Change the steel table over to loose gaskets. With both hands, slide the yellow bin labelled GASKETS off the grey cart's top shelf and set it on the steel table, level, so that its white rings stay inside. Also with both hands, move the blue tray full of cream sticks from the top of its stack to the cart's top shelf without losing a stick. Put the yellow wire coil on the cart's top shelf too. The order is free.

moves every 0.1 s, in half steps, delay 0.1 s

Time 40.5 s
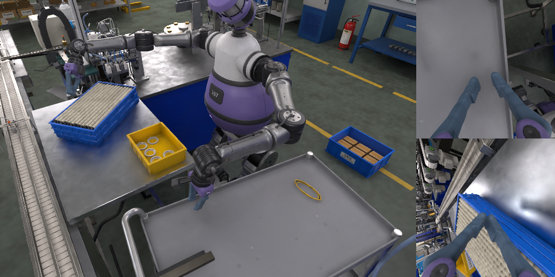C540 R342665523490570429518572567000e414635606 L490698399481598501447488584024e570644440

L598496460490502498503
L600498460490502498500
L600500460488502500500
L598500460488502500500
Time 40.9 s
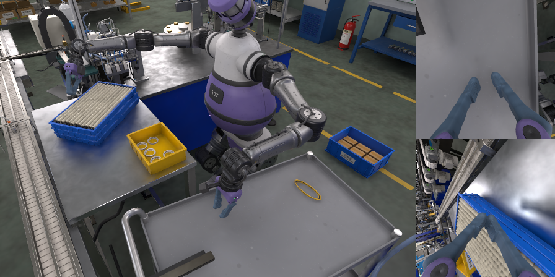C540 R342665523490569429518572567000e414635606 L512697390482598494448496585027e586643442

L598500458490502498500
L598500458490502498500
L600500460488500498500
L600498460488500498500
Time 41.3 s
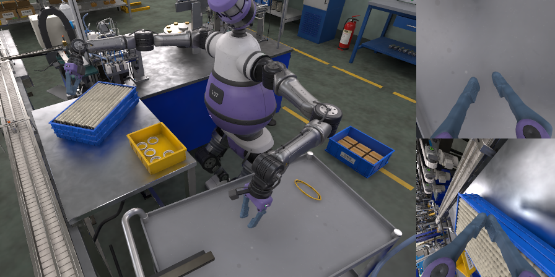C540 R342665523490570429518572567000e414635606 L534697381482597486449503586027e600642446

L598498460488502498500
L598500460488502498500
L598500460488502498500
L598500460490502498500
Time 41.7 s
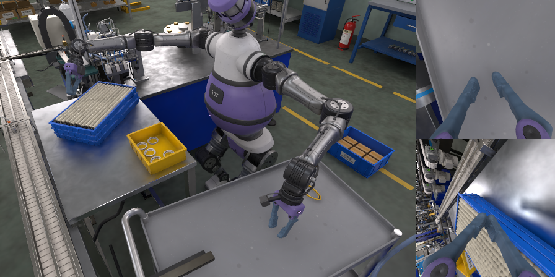C540 R342665523490570429518572567000e414635606 L556697372483596477450512586027e610640451

L598502458490500498500
L596506456492500498500
L596510454494500500500
L592514452496500500500
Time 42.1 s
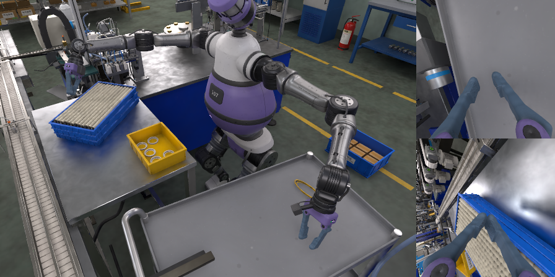C540 R342665523490569429518572567000e414635606 L578697363484594471451518585027e614639454

L582520454
L570530460
L552534468
L534534478
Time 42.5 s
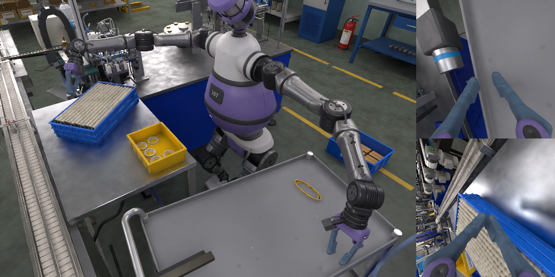C540 R342665523490570429518572567000e414635606 L597702353483594469451519585027e607642450

L518530488
L506522494
L500514496
hold
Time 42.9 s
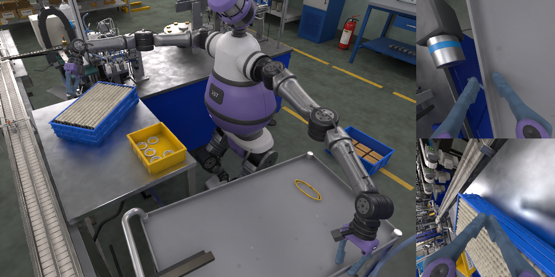C540 R342665523490570429518572567000e414635606 L602708350483594469451520585027e597647445

hold
L500500500500500500473
hold
hold
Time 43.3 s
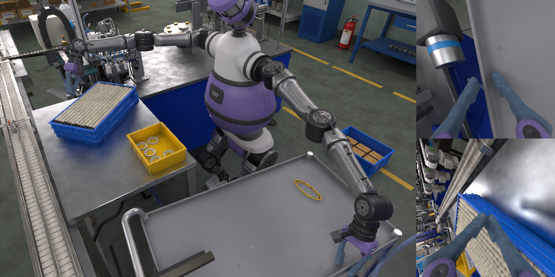C540 R342665523490570429518572567000e414635606 L602709349483594469451520585027e596647445

hold
hold
hold
hold
L500500506
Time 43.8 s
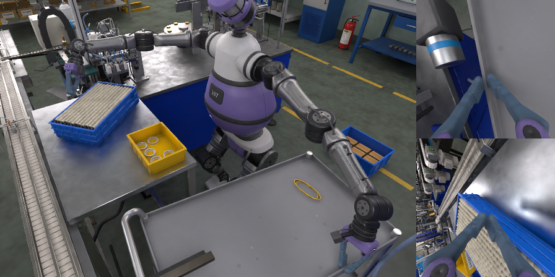C540 R342665523490570429518572567000e414635606 L602709349484594469451520585005e595647445

L502500510500498500500
L508500516500496498500
L514500522500494498500
L520500530500492500500
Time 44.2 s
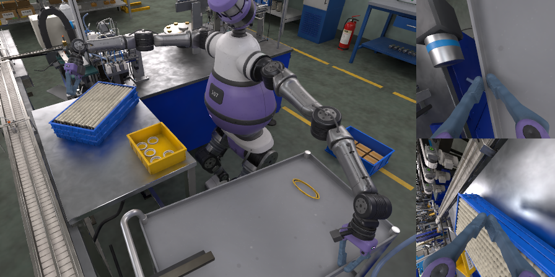C540 R342665523490570429518572567000e414635606 L602709351484594468450520584005e602645447

L526500536500490500500
L526500538500488498500
L524500538502490498500e552478534
L520500538502490500500e544484530
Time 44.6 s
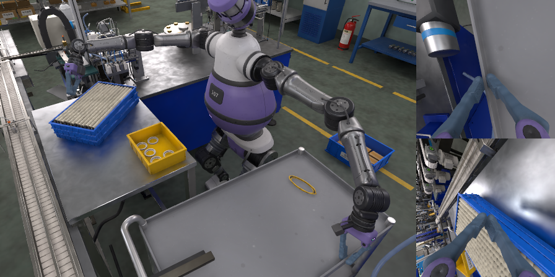C540 R342665523490570429518572567000e414635606 L606709357487593467444520580005e614639453

L518500538502490500500e540486532
L516500534502490500500
L512500530502490500500
L506500522
